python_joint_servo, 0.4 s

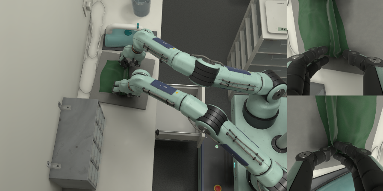R joints -28 62 -77 81 -102 -62 152, 748 -389 859, 34 -4 -94, 93 -13 34, 0, tips 0 -9 175, 15 5 178, -15 5 177. L joints -40 70 -17 50 -16 57 10, 749 -218 869, 34 -21 -92, -93 9 -36, 37, tips 0 31 177, 15 -28 178, -15 -28 178. Torso joints 406. Camera 573 497 2443, 4 -41 -91, -100 -7 -2
right.servo_j([-0.486, 1.088, -1.345, 1.421, -1.775, -1.089, 2.655])
right.gripper.move(0.000)
right.move_thumb(0.000, -0.009, 0.175)
right.move_index(0.015, 0.005, 0.178)
right.move_middle(-0.015, 0.005, 0.177)
left.servo_j([-0.707, 1.216, -0.298, 0.878, -0.283, 0.989, 0.183])
left.gripper.move(0.037)
left.move_thumb(0.000, 0.031, 0.177)
left.move_index(0.015, -0.028, 0.178)
left.move_middle(-0.015, -0.028, 0.178)
torso.move(0.406)

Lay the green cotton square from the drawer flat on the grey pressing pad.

right.servo_j([-0.498, 1.077, -1.350, 1.456, -1.774, -1.079, 2.628])
right.gripper.move(0.024)
right.move_thumb(0.000, -0.028, 0.176)
right.move_index(0.015, 0.027, 0.177)
right.move_middle(-0.015, 0.027, 0.178)
left.servo_j([-0.706, 1.222, -0.298, 0.876, -0.282, 0.985, 0.184])
left.gripper.move(0.040)
left.move_thumb(0.000, 0.036, 0.178)
left.move_index(0.015, -0.027, 0.178)
